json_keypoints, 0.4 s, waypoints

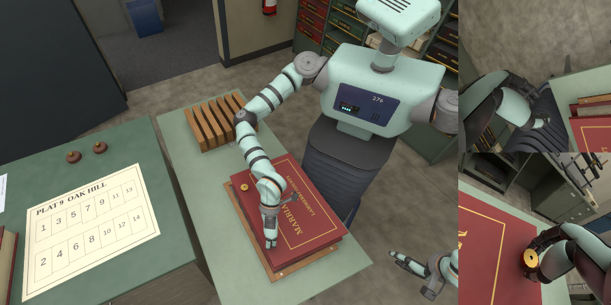R 600 -54 911, 0 0 -100, 89 46 0, 26, tips 5 21 103, 20 59 105, 4 60 105. L 486 262 1008, -20 -76 -61, 18 -64 74, 30, tips 12 -18 104, 17 -60 105, 3 -60 105. Base. Camera 860 63 1736, -45 -43 -78, -60 80 -9
{"right": {"points": [600.1, -53.6, 1030.6, 579.7, -64.5, 910.6, 620.6, -43.3, 910.6], "thumb": [4.6, 20.9, 103.3], "index": [19.5, 59.2, 105.5], "middle": [3.9, 59.9, 105.1]}, "left": {"points": [509.9, 353.9, 1082.0, 490.5, 246.3, 1026.8, 481.6, 278.2, 989.9], "thumb": [12.5, -18.3, 104.2], "index": [17.5, -60.5, 105.0], "middle": [3.5, -60.4, 105.0]}, "base": [0.0, 0.0, 0.000]}

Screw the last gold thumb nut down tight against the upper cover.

{"right": {"points": [600.1, -53.5, 1030.6, 576.0, -66.3, 910.7, 624.2, -41.4, 910.6], "thumb": [11.5, 16.1, 104.4], "index": [17.8, 63.1, 105.5], "middle": [3.9, 63.6, 105.1]}, "left": {"points": [510.0, 354.2, 1081.9, 490.6, 246.5, 1026.7, 481.7, 278.4, 989.9], "thumb": [12.5, -17.9, 104.1], "index": [17.4, -60.1, 105.1], "middle": [3.5, -60.6, 105.1]}}
